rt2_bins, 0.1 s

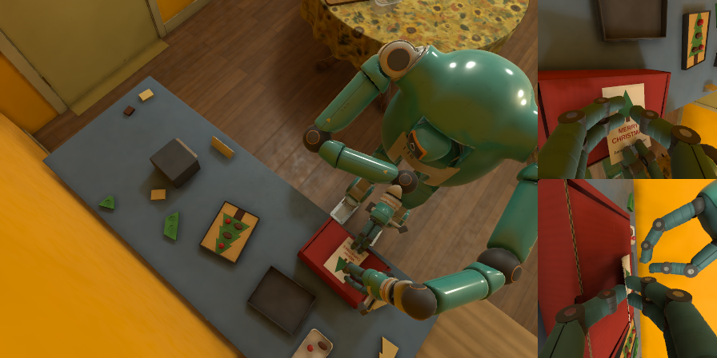R 487 3 109, 94 4 -35, 35 -2 94, 0, tips 0 -8 144, 12 5 145, -12 6 146. L 571 24 127, -2 -54 -84, -6 -84 54, 4, tips 0 11 145, 12 -10 147, -12 -10 147. Base. Camera 832 -87 1093, -32 -23 -92, -64 77 3

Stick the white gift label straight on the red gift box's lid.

0 128 128 128 128 128 128 255 128 128 128 128 128 128 128 128 128 128 124 125 128 128 128 245 128 128 128 128 128 128 128 128 128 128 128 128
